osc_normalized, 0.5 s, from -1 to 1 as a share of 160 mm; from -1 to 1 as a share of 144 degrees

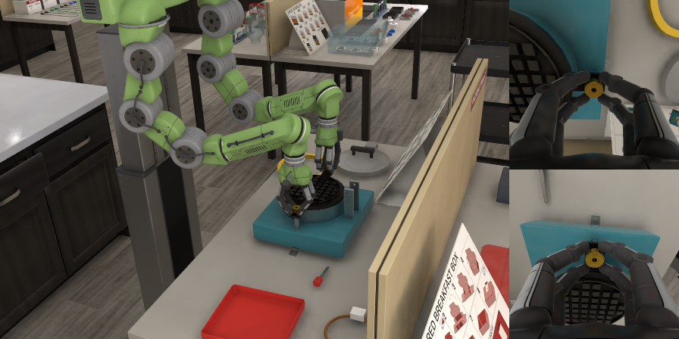R 445 -93 143, 0 0 -100, -99 -12 0, 12, tips 19 -14 147, 18 14 146, -18 14 147, -18 -14 147. L 445 171 144, 0 0 -100, 0 100 0, 11, tips 18 14 147, 18 -13 147, -18 -14 146, -18 14 146. Base. Camera 1061 -1465 1092, -42 77 -48, 89 44 -7

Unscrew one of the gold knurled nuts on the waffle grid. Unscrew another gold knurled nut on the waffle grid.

[-0.001, 0.002, -0.001, 0.000, -0.001, -0.438, 0.81, 0.000, 0.000, 0.000, 0.000, 0.000, 0.000, 0.000, 0.000, 0.000, 0.000, 0.000, 0.000, 0.000, -0.003, -0.004, 0.001, 0.000, -0.413, 0.81, 0.000, 0.000, 0.000, 0.000, 0.000, 0.000, 0.000, 0.000, 0.000, 0.000, 0.000, 0.000, 0.000, 0.000, 0.000]
